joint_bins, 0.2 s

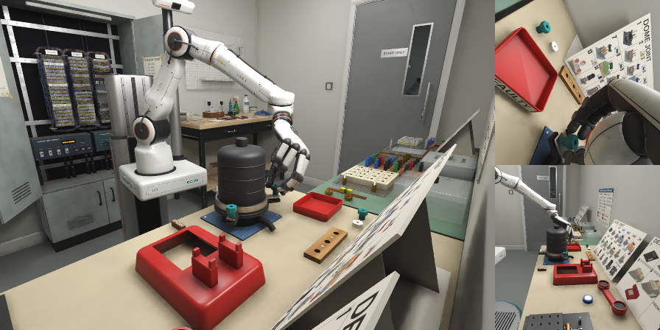R joints -33 22 102 -78 66 41, 634 151 92, -3 -57 -82, 100 -5 0, 28, tips 22 42 176, 34 91 178, 9 92 178, -14 58 88, -31 57 78. Torso joints 465. Base. Camera 1123 -361 361, -74 61 -29, 63 77 1

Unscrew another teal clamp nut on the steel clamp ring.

129 158 81 130 195 122 54 127 127 128 128 128 128 128 128 128 127 128 132 129 126 134 128 128 128 128
